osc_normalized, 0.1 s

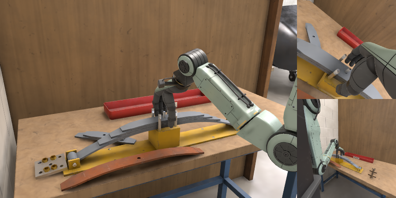R 535 -97 114, 2 0 -100, 86 -51 2, 73, tips 19 10 149, 27 102 150, 6 102 150, -17 118 145. Base. Camera 85 653 516, 53 -77 -35, -82 -57 0

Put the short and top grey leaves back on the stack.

[0.000, 0.000, 0.028, 0.000, 0.000, 0.000, -0.27, 0.000, 0.000, 0.000, 0.000, 0.000, 0.000, 0.000, 0.000, 0.000, 0.000, -0.006, 0.000, 0.000, 0.000, 0.000]
